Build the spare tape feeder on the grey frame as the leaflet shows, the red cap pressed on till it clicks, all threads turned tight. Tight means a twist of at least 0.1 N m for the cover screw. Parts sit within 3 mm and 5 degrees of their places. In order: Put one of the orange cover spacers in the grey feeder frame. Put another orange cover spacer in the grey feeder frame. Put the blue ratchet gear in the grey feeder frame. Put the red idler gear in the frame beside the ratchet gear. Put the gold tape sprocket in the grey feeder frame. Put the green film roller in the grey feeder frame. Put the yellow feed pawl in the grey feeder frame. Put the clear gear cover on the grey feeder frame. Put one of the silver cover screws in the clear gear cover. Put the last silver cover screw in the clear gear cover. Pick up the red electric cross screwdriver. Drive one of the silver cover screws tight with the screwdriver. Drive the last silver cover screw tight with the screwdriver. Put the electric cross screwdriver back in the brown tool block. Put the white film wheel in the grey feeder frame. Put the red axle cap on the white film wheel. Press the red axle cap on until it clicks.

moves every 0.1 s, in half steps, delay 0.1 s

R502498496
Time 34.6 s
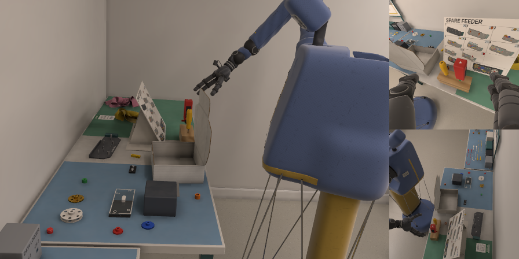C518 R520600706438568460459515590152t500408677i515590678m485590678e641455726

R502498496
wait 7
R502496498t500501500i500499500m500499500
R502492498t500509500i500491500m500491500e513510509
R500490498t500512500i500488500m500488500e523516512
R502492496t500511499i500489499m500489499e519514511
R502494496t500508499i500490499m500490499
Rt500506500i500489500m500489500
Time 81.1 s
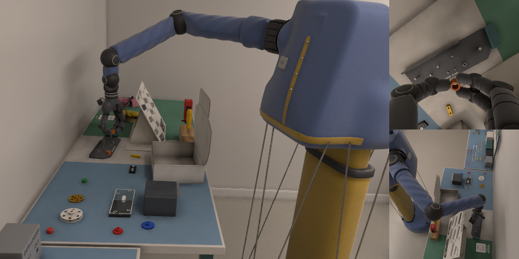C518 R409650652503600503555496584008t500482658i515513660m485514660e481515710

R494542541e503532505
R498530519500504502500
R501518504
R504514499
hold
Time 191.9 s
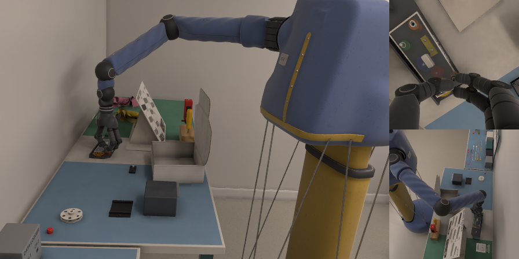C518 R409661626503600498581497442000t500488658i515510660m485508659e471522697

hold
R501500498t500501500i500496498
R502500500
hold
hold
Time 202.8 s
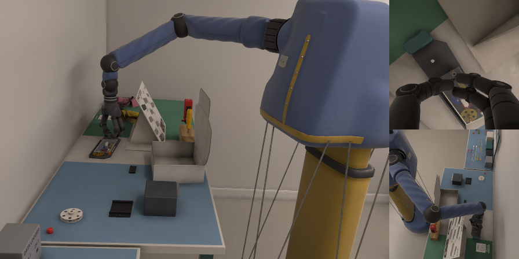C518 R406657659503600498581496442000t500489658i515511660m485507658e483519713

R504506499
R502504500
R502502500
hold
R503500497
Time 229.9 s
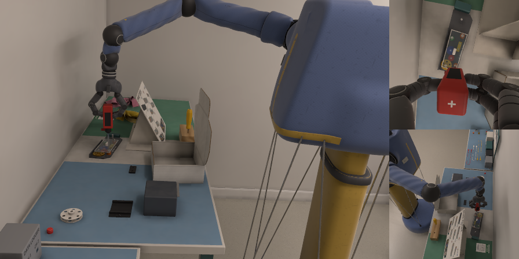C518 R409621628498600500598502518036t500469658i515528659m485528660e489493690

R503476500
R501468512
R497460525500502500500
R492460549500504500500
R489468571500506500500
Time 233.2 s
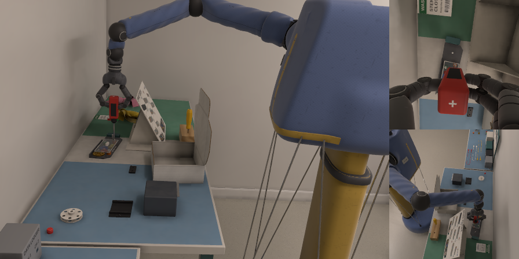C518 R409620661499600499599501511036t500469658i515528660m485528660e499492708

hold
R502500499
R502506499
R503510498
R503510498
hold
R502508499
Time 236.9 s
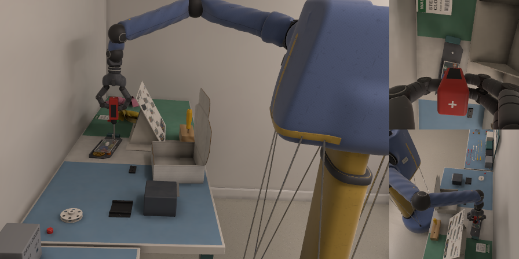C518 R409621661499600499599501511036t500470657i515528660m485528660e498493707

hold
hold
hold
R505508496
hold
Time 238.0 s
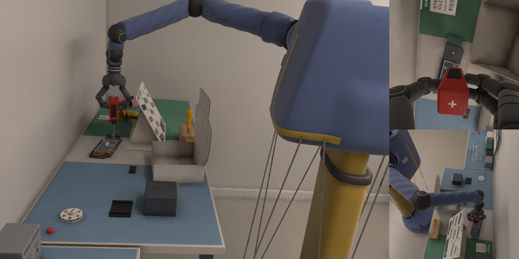C518 R408621661499600499598501518036t500469657i515528660m485528660e498493707

R503484498
R503476498
R504470492500500500500
R507456479
R511442461
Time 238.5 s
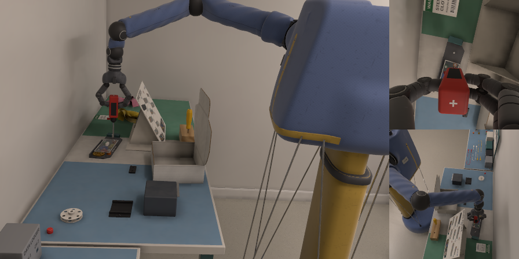C518 R409617661499600499598501519036t500469658i515528661m485528660e499489708

R518430438500502500500m500486494
R528432422e493466475
R541438415500502500500e496466478
R556446416500502500500
R576458431
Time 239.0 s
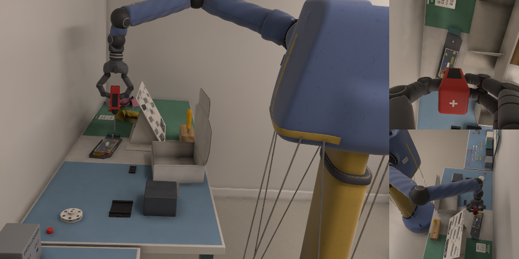C518 R415602643498600499598502518036t500470658i515528661m485528660e500480704

R592466449499502498500
R604474468499504498500e529488534
R610476486e536488543
R612478504499502498500e546488553
R612478520498502497500
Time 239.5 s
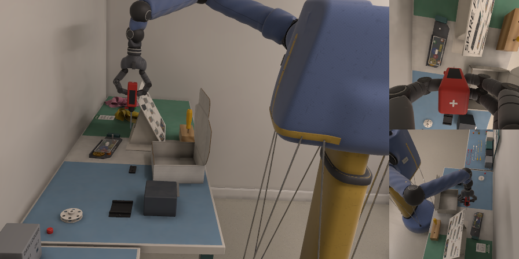C518 R441594633498600499599502516036t500470658i515528661m485528660e509475714

R603480542499502496500
R595482558499502496500
R582488576500504497500
R570494587e584510579
R560502598500502497500e587516577
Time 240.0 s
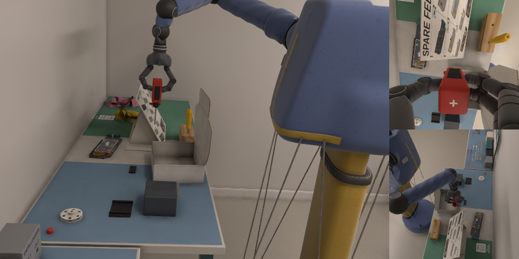C518 R465591648498600499599502513036t500470658i515528661m485528660e529475734

R551508599500502497500e587524574
R551514602500502497500e592530573
R553518601500502497500e594534569
R555522597502502499500e593542565
R558524592502504499500e594544559
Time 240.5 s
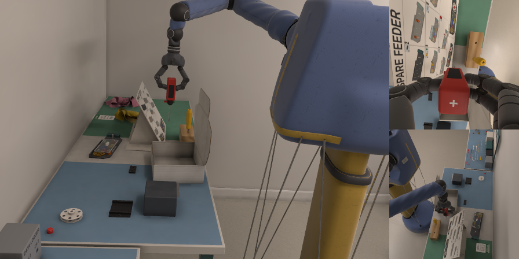C518 R479595674500600497599501512036t500470658i515528661m485528660e553483752

R563528588e597544554
R566530583e599546550
R561532572502502499500e591546543
R552530558e576544533
R535522536e552530521
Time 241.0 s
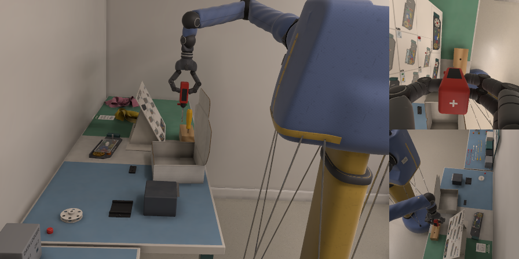C518 R495604696500600497600500509036t500470658i515528661m485528660e576494764

R519512515
R507502502
Rt500514494i500487494
hold
hold
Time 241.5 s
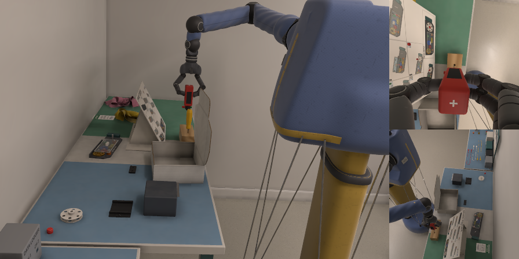C518 R498608700500600498600500509036t500469658i515528660m485528660e579496765

hold
hold
hold
hold
hold
R500498497
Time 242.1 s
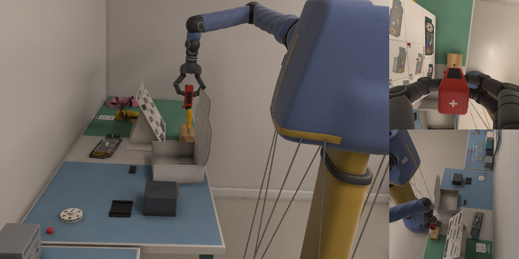C518 R498608700500600498600500509036t500469658i515528660m485528660e579496765

R502502496502500499500
R503506498
R503506498
R503506498
R502506496
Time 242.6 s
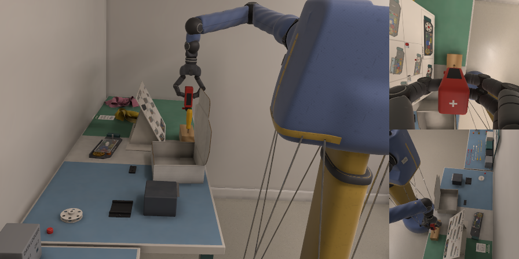C518 R498610700501600498600499509036t500469658i515528660m485528660e578496765

R502504496
R500500497
hold
hold
hold
R502500496
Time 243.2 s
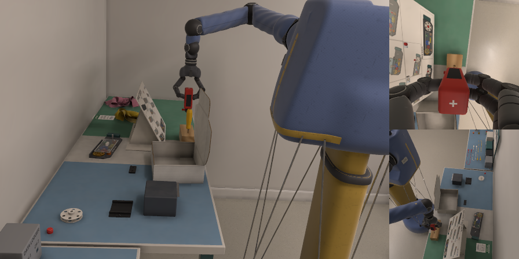C518 R498611700501600498600499509036t500469658i515528660m485528660e578497765

R502508496
R503520498
R502530499
R503538498
R506552498e493516501
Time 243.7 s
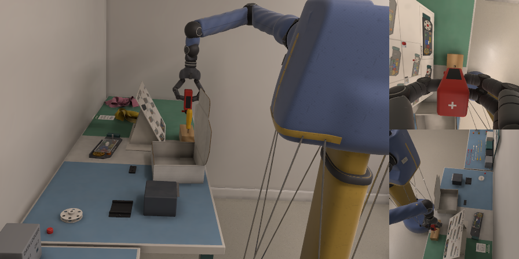C518 R498615699500600499600500509036t500468655i515527657m485527657e576498765

R507564499t500515497i500489498m500489498
R502550499
R502520496i500487495m500487495
R505508494
hold
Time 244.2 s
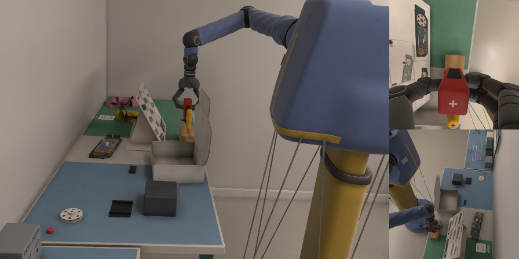C518 R498626700501600498600499509036t500469658i515528660m485528660e574501764

hold
hold
hold
R502498499t500508497i500493497m500493497
Rt500500499i500499500m500499500
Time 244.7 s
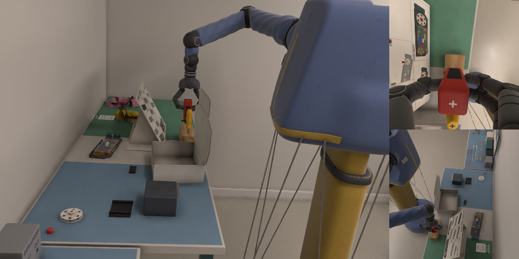C518 R498627700501600498600499509036t500469658i515528660m485528660e574502764

Rt500498500i500501500m500501500
Rt500497500i500503500m500503500
Rt500497501i500504500m500504500
Rt500495503i500508504m500509504
Rt500496504m500507504
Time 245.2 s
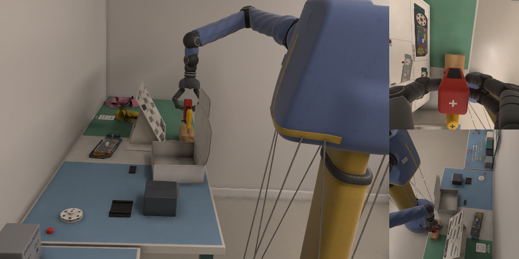C518 R498627700501600498600499509044t500465658i515532660m485532661e574502764

hold
Rm500501501
hold
R502492496
R502486496
R502474496
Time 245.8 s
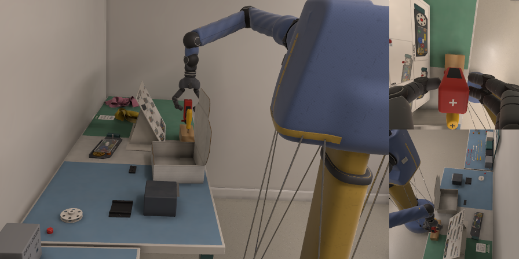C518 R498626700501600498600499509053t500462662i515537664m485538664e574502764

R503460498
R503450498
R503446498500502500500e516480501
R500446497e513480500
R498444497
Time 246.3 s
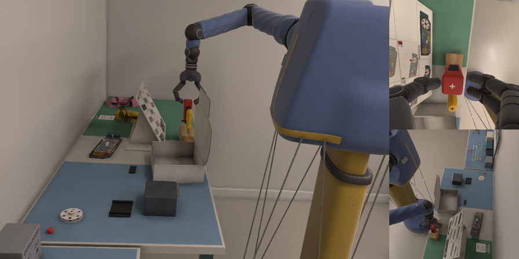C518 R499614700500600498600500508053t500462662i515537664m485538664e577497765

R492446486502500503500t500509497i500491496m500491496
R480452470503502508500t500513497i500488496m500488496
R462456448505504514500t500510497m500489496
R445464429506506521500i500493499m500493499e449470479
R434470417506508528500i500495499m500495499e438468472
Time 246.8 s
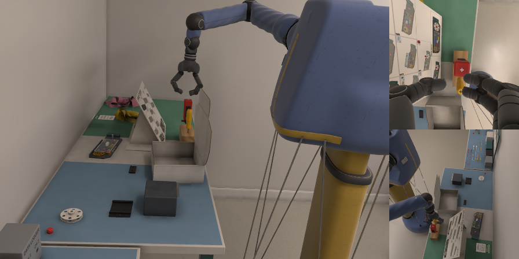C518 R492603693493600501600507506030t500473659i515527661m485526660e574493763

R430474413505510529500t500504500i500499500m500500499
R433480413502510532500t500506499i500499499m500499499
R432482411501512534500t500499500i500499500m500499500
R431484414500512536500t500501498i500496498m500495499e430492465
R430486413495512536500t500499501i500499501m500499501e432492461
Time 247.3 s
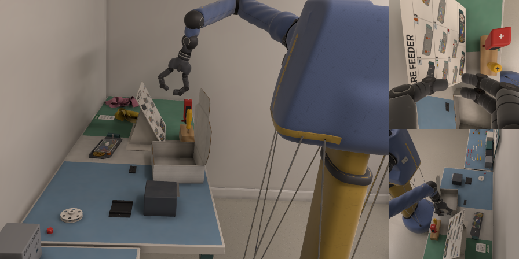C518 R473598671467594507594533497024t500476658i515523660m485523659e554485753

R428490414493512533500t500502500i500499500m500499500e432500461
R430494415490512526500t500499501i500501501m500501501e433504459
R425498416486512518500
R422502419483512511500
R422510422481514507500
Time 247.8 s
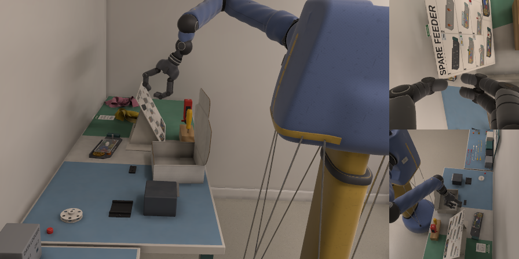C518 R451596647448585504583552481024t500476658i515522660m485522660e529483737

R418516424481516507500e439526456
R419526428482516506500e439528454
R418532427481516507500
R420538433482516509500
R424540440482518509500
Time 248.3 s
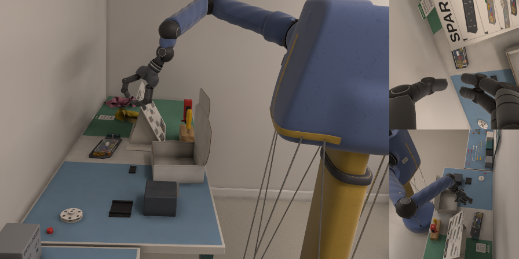C518 R428604629444583499576551461024t500476659i515522660m485522660e511491723

R436536451485516507500
R456526466489510506500e474532477
R475514481494506505500e488522491
Re498512501
hold
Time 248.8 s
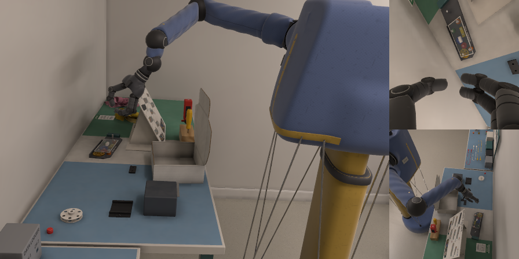C518 R418610621441580497571550450024t500476659i515522660m485522660e504497716

hold
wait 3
R500498497
hold
hold
hold
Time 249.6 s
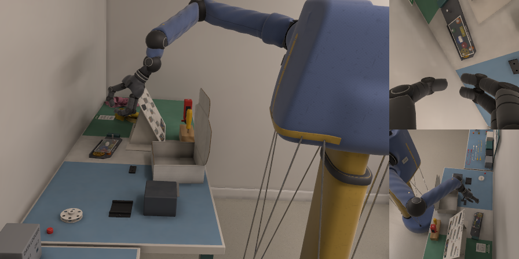C518 R417610621440580497570550450024t500476659i515522660m485522660e504498717

B500500503
B500500513
B500500527
B500500541
B500500553
B500500564
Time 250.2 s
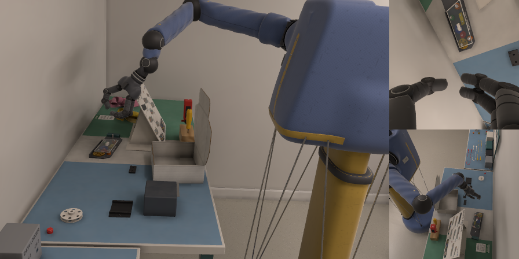C518 R414610606441580492574550455024t500476659i515522660m485522660e494498708

B500500571
B500500575
B500500576
B500500575
B500500570
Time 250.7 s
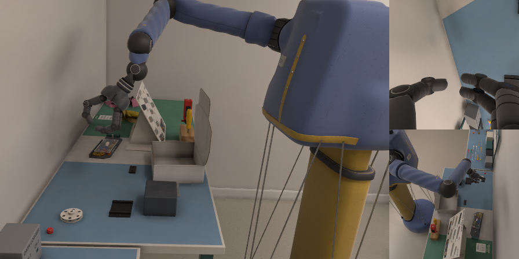C518 R412610552445580478583550475024t500476659i515522660m485522660e463497670

B500500561
R504496499 B500500552
B500500539
B500500524
B500500511
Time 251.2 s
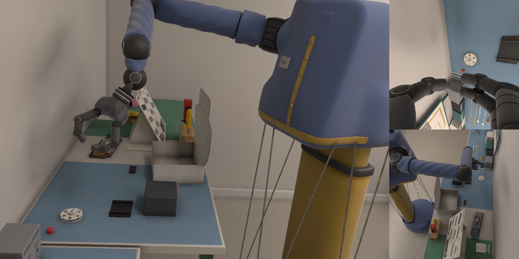C518 R421610507451580466586550494024t500476659i515522660m485522660e445497633

hold
hold
hold
hold
R504490498
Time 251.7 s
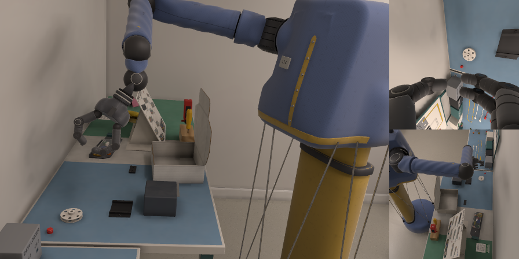C518 R421610505451580466586550495024t500476659i515522660m485522660e445497632

R502482498
R496482496504500496500
R487492493507500491500
R474522487512500483500
R464556482518500476500
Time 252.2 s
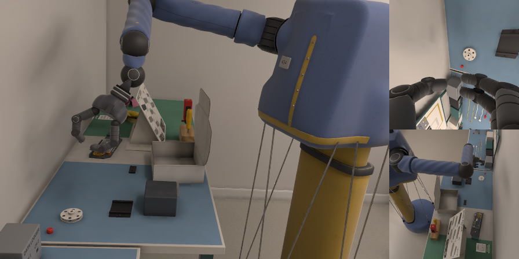C518 R420608505453582467588548496024t500476659i515522660m485522660e445496631

R464584480519500470500e491536431
R468594481521500470500
R476598484521500470500
R483596488521500470500
R485596491521500468500
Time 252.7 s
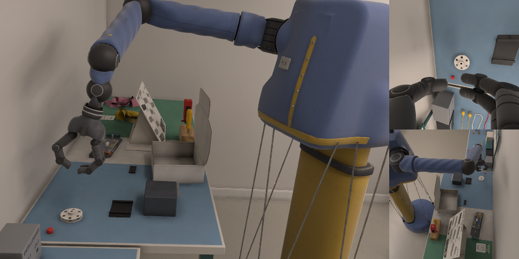C518 R411630501477596483597524503024t500476659i515522660m485522660e443505613

R489594491521500470500e505564397
R493586491518500476500
R495572492512500483500
R498544496507500491500
R500522502504500498500
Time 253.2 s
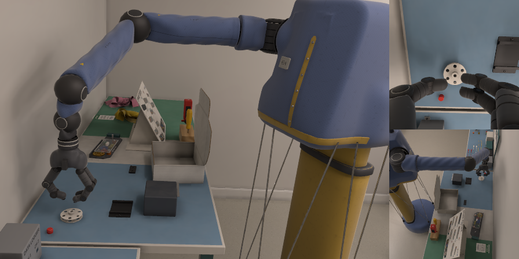C518 R408655499503600499600497505024t500476659i515522660m485522660e445522589

hold
R504500500
hold
R502498498500500500500
R502498500
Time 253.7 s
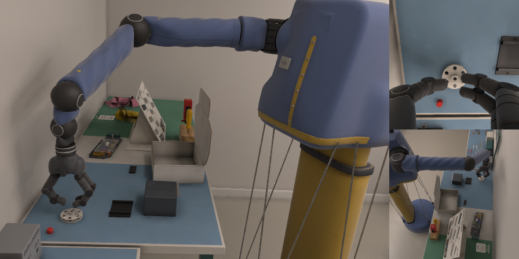C518 R408657499503600500600497505024t500476659i515522660m485522660e445523588

hold
R504504498
R502510496
R503518494
R503522494
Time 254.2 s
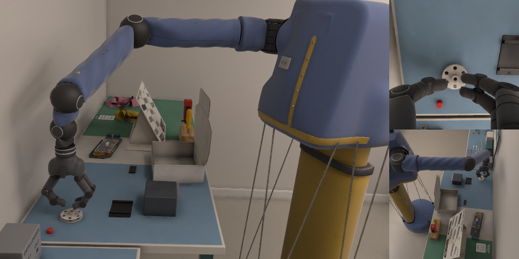C518 R407658499504600500600496505024t500476659i515522660m485522660e445524587

R504524496
R502522498
R502518500
R504512500
hold
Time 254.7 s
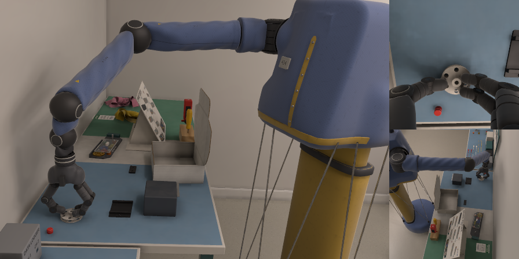C518 R407665498504600500600496505024t500476658i515522660m485522660e446528585

Rt500500501
hold
Rt500505501i500495500m500495500
hold
Ri500495500m500495500
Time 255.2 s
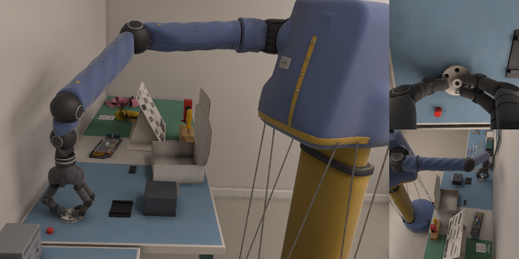C518 R407665498503600500600497505017t500480658i515520660m485519660e446529585

Rt500502501i500501500m500495500
Rt500502501m500495500
Rt500502501m500495500
Rt500503501m500495500
Rt500503501m500495500
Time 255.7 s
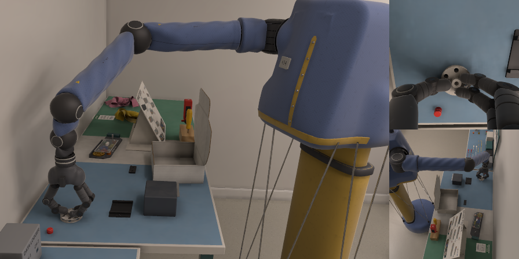C518 R407665498503600500600497505011t500483658i515520660m485513660e446529585

R504502500t500500501m500495500
Ri500499500m500499500
Rt500500499i500498499m500499499
Rt500502499i500497499m500498499
Rm500498499
hold
Ri500498499
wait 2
R504494500
R502488502
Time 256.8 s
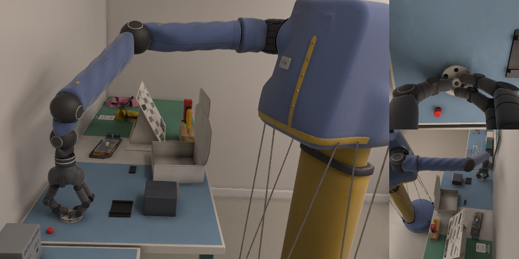C518 R407665498503600500600497505007t500485657i515519660m485510659e446529585

R501476508
R502468520t500503499m500497499
R501466548e490474543
R498470579e487474570
R496472599i500497499e487476590
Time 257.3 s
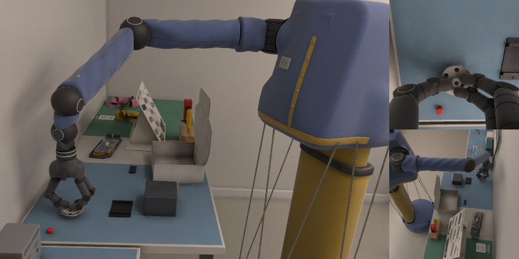C518 R407660505503600500600497505005t500486658i515519660m485509659e444522596

R497478611500502500500e488480600
R498482613
R496482613m500499500
R496486613
R498486613
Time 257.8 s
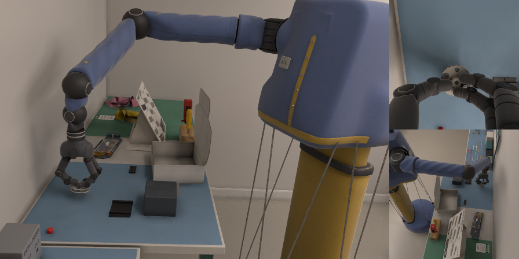C518 R406655531503600500600497504005t500486658i515519660m485509659e442517618

R498486615502502498500i500498500
R496486615e512484593
R496488615e515482591
R498488613e519488588
R498490613e523494590
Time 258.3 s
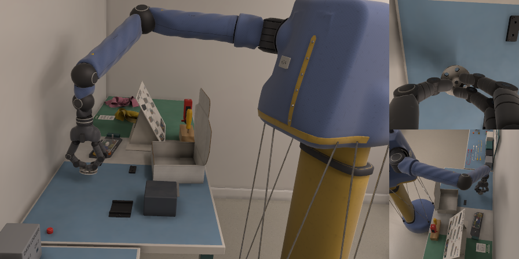C518 R405652562503600500600497503005t500486658i515519660m485509660e445513645

R496488613500502500500e525494588
R496488615
R498486615502502500500
R500494615
R495486611i500497498e536494577
